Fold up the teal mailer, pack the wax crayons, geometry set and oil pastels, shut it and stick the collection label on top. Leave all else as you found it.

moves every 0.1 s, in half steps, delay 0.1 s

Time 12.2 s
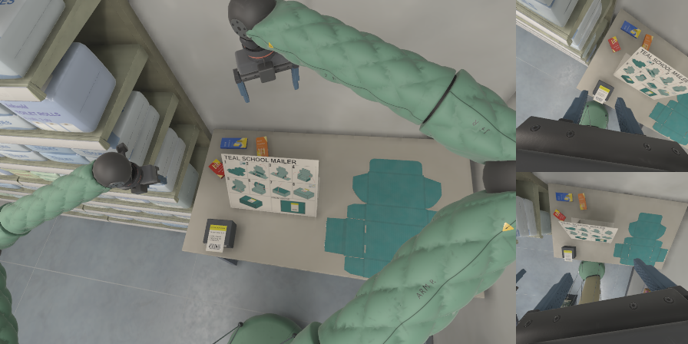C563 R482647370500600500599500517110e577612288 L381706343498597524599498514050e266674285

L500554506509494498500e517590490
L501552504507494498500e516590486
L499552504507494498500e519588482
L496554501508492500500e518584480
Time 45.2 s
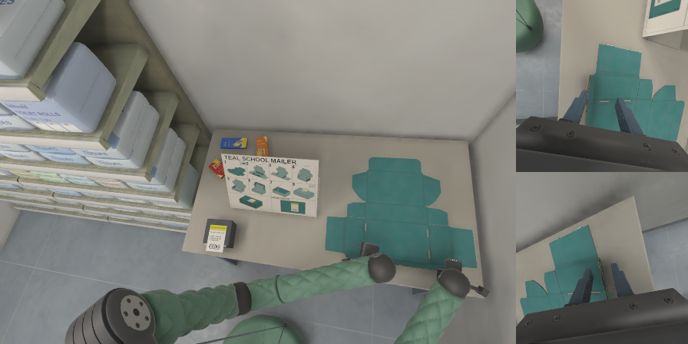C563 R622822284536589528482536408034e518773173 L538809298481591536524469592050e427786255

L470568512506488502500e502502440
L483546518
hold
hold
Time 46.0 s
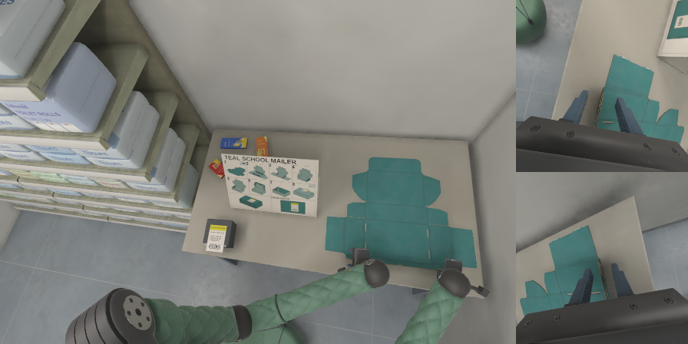C563 R622822284536589528482536408034e518773173 L532822299475589537512464593050e426788240

R498496501 L496498501
L496498501
hold
hold
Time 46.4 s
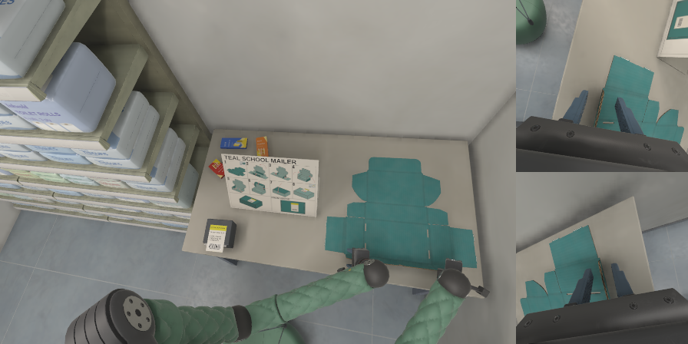C563 R622822284536589528482536409034e518773173 L532822299475589538512464593050e426788239

hold
R498498499502500501466 L501498498502498499460
R500498500 L501500496502498499460
R501498498502498499500 L501500496502500499460
R499496502501494496500 L499498502501506502460e512496503
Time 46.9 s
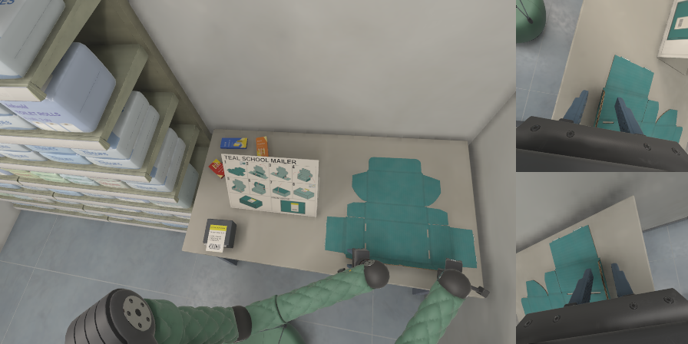C563 R622822284536589529481537409033e518773173 L532822298475589538511463592040e426788239

R500492516497466487500 L502490515503532513500e510498509
R499484533496436476500 L508484531504562524500e498500545
R496482538493422471500 L516482540502578530500e489500584
R486484542489420470500 L520484539500580531500e489494603
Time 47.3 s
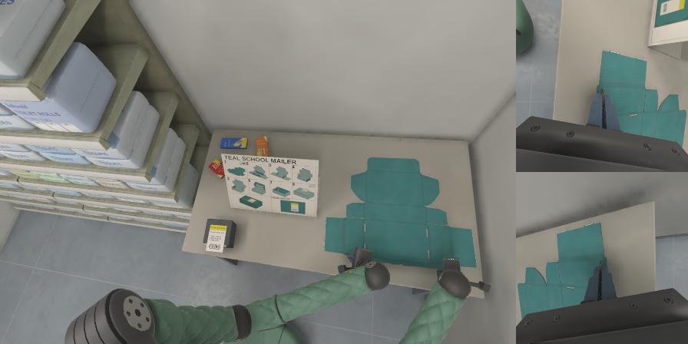C563 R622821288536586536507536407002e522772169 L533821301477586546535464586003e425788242

R480486542488416470500 L527486537498584531500e489490607
R473488538489416472500 L533488532498582531500e495486602
R466490534489416472500 L537492525498582529500e498482599
R461492529488414474500 L540494519498584529500e498478597
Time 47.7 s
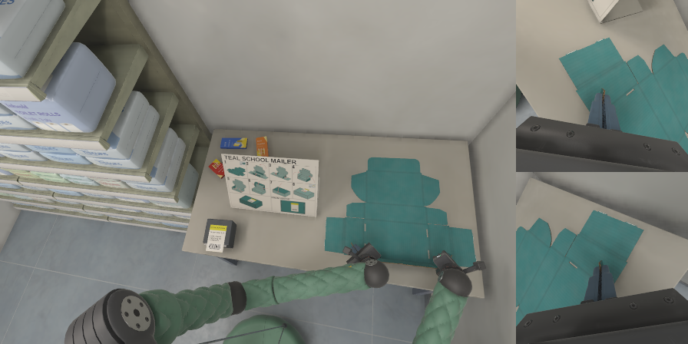C563 R619818296529582549564522426002e534767163 L539818309488582556584478550003e421787263

R458496524488416476500 L542496512497584526500e502476590
R456498517487416478500 L544498506497582526500e505474586
R454500510489416478500 L544500498498584524500e506470585
R453502504489416478500 L542502491498584522500e507468581
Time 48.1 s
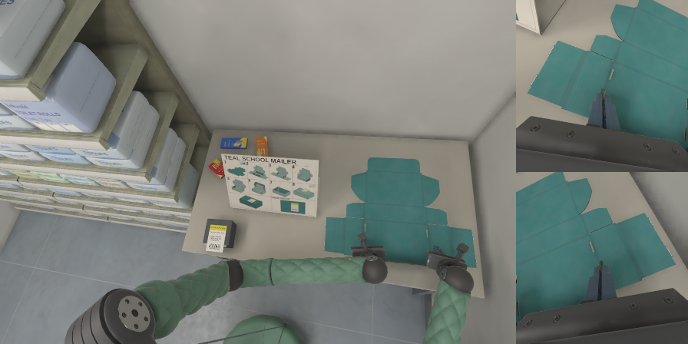C563 R611817302511583555597502478002e544759160 L548817311506583555600498492003e419782282

R454504496489414480500 L540504484498584522500e508466577
R455506490489414480500 L537506479497584520500e511464574
R457506482489414480500 L531506469497584520500
R459508474488410482500 L525506461495582517500
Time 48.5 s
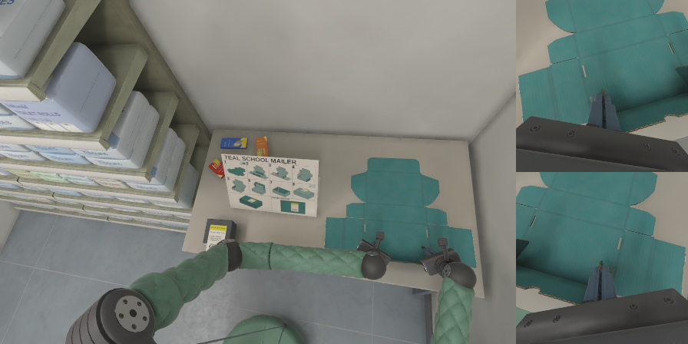C563 R602818302491586550592488538002e552752161 L557818309523587544576512436003e418775298

R463508469488410482500 L519508453495580517500
R470508465490412485500 L512506449496574515500
R480504474494440490500 L503504459495544509500
R487502486497470495500 L497500472497510503500
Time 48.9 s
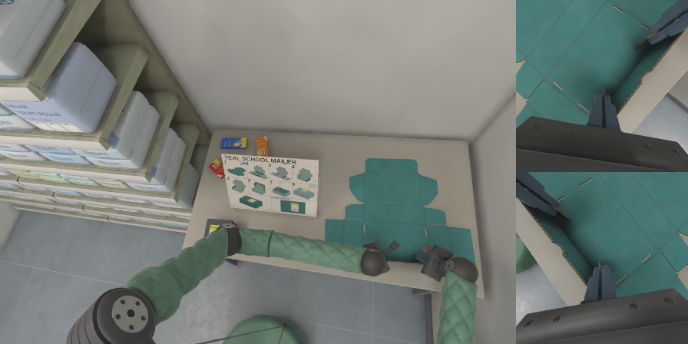C563 R595820296475591532548483586002e558746164 L561820300531591526527517405003e420769310

R488500491498482499500 L496500476498494499500
R489500493498486499500 L496500476500490500500
R489500495498484499500 L496500476501490498500
R489500495500484500500 L496500476499490498500e514506485
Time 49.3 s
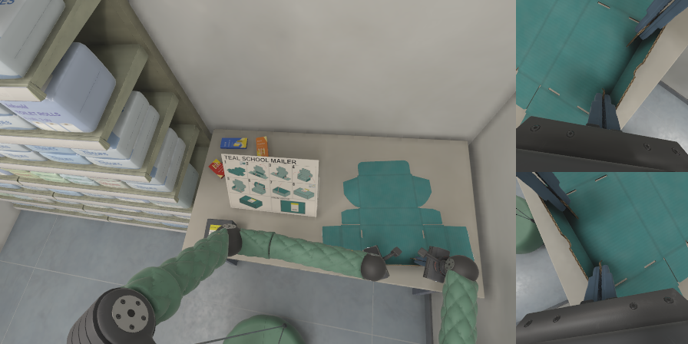C563 R593820294472592527534483592002e559745164 L560820295530592525527517405003e420770308

R489500495500484500500 L496500476499488498500
R489500495500484500500 L496500478501488498500
R488500497500484500500 L497500481501490498500
R488500497500486500500 L497500482499492498500
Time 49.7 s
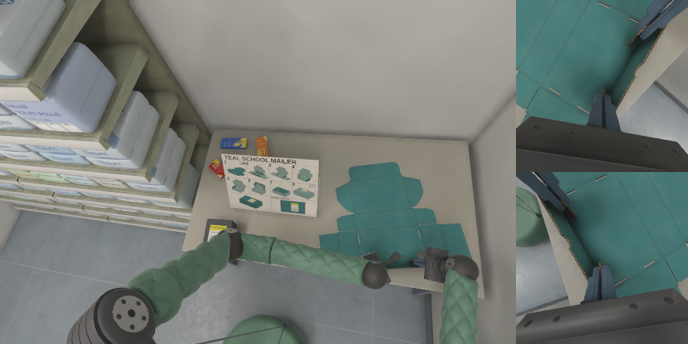C563 R592820293469592524525483595003e559744165 L559820291527592528536517408003e421772304

R488500497498488499500 L498500485499494498500
R491500502499496502500 L497498489501488498500
R499496518500530508500 L488496505502456492500
R507492535502568515500 L476492520506420485500
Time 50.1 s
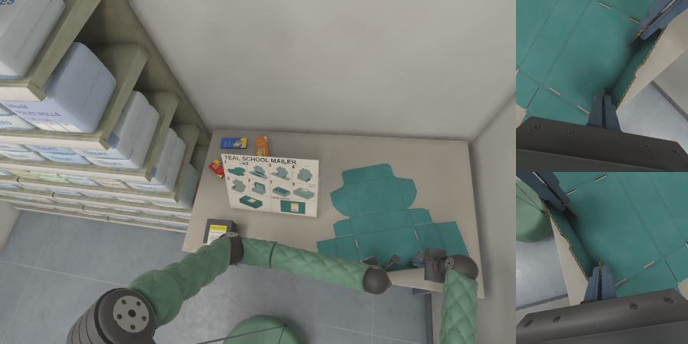C563 R591820292468592523520483597003e559744165 L558820288525592530543517411003e421774301

R518490540505594520500 L462490525510400480500e508536417
R529488537506602522500 L454488523514396479500e511532414
R540490529506604524500 L450488515515394477500e515530407
R542490522506596522500 L451490505512402478500e518524410
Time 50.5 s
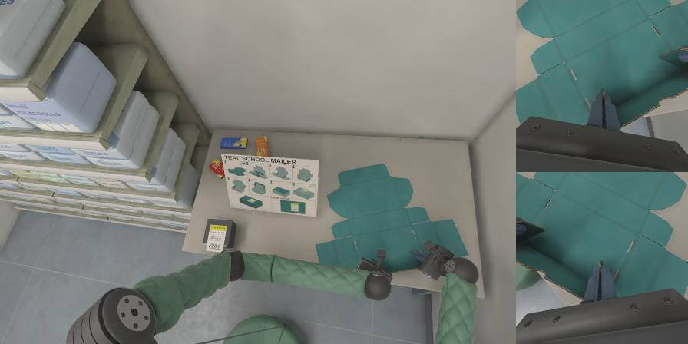C563 R595819300475587542572488568002e555750163 L552819293511588547589512456003e420781285

R528494512504562516500 L466494501510436486500
R513496506502528507500
hold
hold
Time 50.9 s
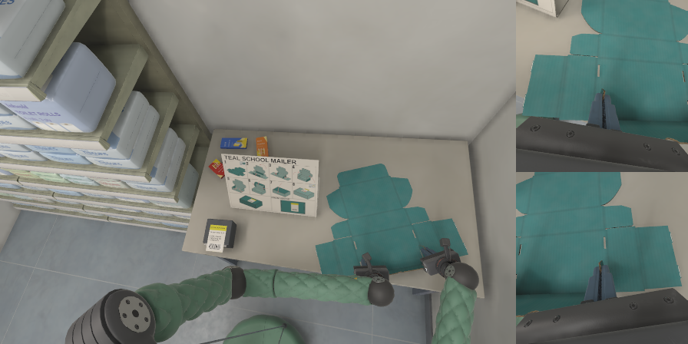C563 R601818303487584553596497529002e551754162 L545818294497584554600504500002e421784273

R498498499
R499498496 L498498499
R501498490 L500498494 B501500502
R502498484500502500500 L501498490 B502500505
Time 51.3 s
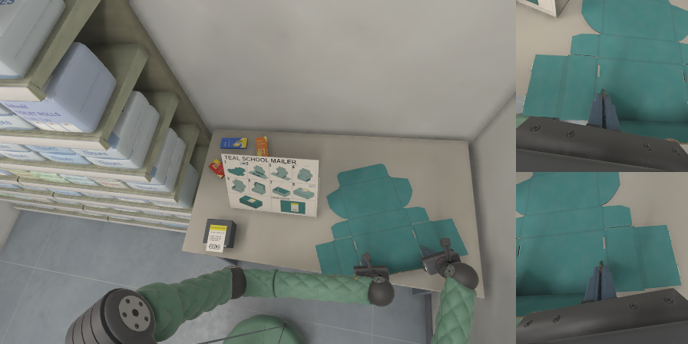C563 R601818302488584553596497528002e551754161 L545818294497584554600504500002e421784273

R504498478500504500500 L504498485500502500500 B503499507
R507498473500504500500 L505498481 B504499509
R509498467500504500500 L506498477500504500500 B504499511
R510498463500506500500 L509498474500504500500 B505499512
